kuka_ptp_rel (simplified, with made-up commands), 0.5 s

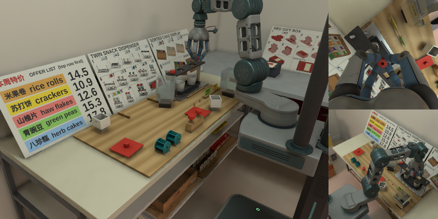R joints 18 3 9 93 0 79 -121, 558 -175 203, -1 0 -100, -20 98 0, 19, tips 0 -20 156, 18 0 157, 0 18 157, -20 0 157. Torso joints 582. Base. Camera -133 1082 607, 52 -72 -45, -81 -59 2

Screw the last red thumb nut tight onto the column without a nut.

PTP_REL {A1 7.14, A2 -0.56, A3 15.42, A4 -19.61, A5 1.08, A6 4.13, A7 -14.51}
GRIP(4.2)
